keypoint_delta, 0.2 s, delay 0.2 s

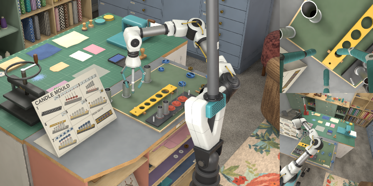R -30 1277 1983, 0 100 -1, 86 0 -51, 58, tips 0 -35 199, 31 18 200, -31 18 199. Base. Camera 2275, 0 55 83, 100 -1 0

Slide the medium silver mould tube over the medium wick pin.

R393514541496501505504501500i499500500m500500500 B500500500
